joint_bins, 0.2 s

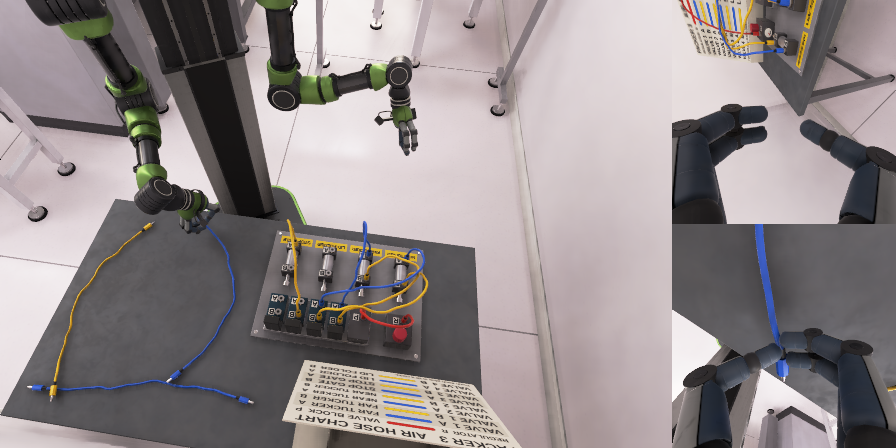R joints 3 -23 114 38 -104 75, 293 -164 43, 1 0 -100, 30 -95 0, 0, tips 0 -11 128, 12 5 130, -12 8 130. L joints 64 -9 120 20 -99 -74, 384 480 200, 87 -17 -47, -43 21 -88, 31, tips 0 24 129, 12 -24 130, -12 -24 130. Torso joints 735. Base. Camera 996 -41 1073, -46 22 -86, 39 92 2

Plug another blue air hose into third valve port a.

128 128 128 128 128 129 0 128 128 128 128 128 128 128 128 128 128 128 128 128 128 128 63 128 128 128 128 128 128 128 128 128 128 128 128 128
